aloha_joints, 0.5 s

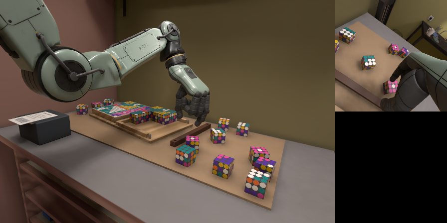R joints 23 23 90 -31 -110 79, 540 -296 99, 6 12 -99, -40 -91 -13, 29, tips 19 22 148, 20 90 150, 8 52 89, -13 49 79. Torso joints 714. Base. Camera -70 -377 296, 93 23 -28, 25 -97 4
[0.402, 0.393, 1.570, -0.550, -1.915, 1.385, 0.25, 0.019, 0.022, 0.148, 0.020, 0.090, 0.150, 0.008, 0.052, 0.089, -0.013, 0.049, 0.079, 0.714, 0.000, 0.000, 0.000]

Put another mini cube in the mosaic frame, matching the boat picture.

[0.592, 0.270, 1.730, -0.595, -1.816, 1.170, 0.26, 0.019, 0.022, 0.149, 0.020, 0.089, 0.150, 0.008, 0.052, 0.089, -0.013, 0.049, 0.079, 0.714, 0.000, 0.000, 0.000]
